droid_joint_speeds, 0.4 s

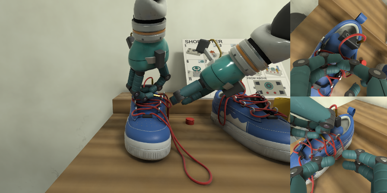R joints 82 79 -60 136 -137 44 -41, 506 -84 92, 58 57 -58, 71 -70 3, 12, tips 0 -15 130, 12 14 131, -12 14 131. L joints 147 40 -111 115 -106 62 53, 520 -13 106, 56 -3 -83, 42 -85 32, 0, tips 0 5 129, 12 -3 130, -12 -5 131. Torso joints 379. Base. Head 0 10. Camera 188 0 159, 98 0 -17, 0 -100 0

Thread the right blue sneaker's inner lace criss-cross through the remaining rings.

[0.00, 0.00, 0.00, 0.00, 0.00, 0.00, 0.00, 0.90, 0.000, 0.000, 0.000, 0.000, 0.000, 0.000, 0.000, 0.000, 0.000, -0.01, 0.05, -0.01, 0.05, -0.03, 0.00, 0.01, 1.00, 0.000, 0.000, 0.000, 0.000, 0.000, 0.000, 0.000, 0.000, 0.000, 0.000, 0.000, 0.000, 0.000, 0.00, 0.00]
